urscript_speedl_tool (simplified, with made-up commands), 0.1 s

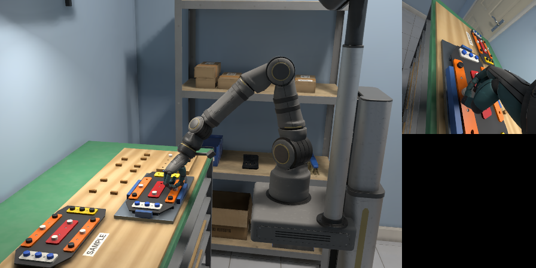R -81 564 1212, -2 100 0, -82 -1 -58, 0, tips 14 33 88, 16 43 89, 6 37 63. Base. Camera 608, 0 30 96, 100 -1 0

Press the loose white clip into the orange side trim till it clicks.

speedl(in_tool([0.003, -0.002, -0.004, 0.00, 0.00, 0.00]), a=5)
rq_move(255)
set_thumb([0.001, 0.027, -0.003])
set_index([0.001, -0.022, -0.013])
set_middle([0.000, 0.000, -0.010])
set_base([0.000, 0.000, 0.00])
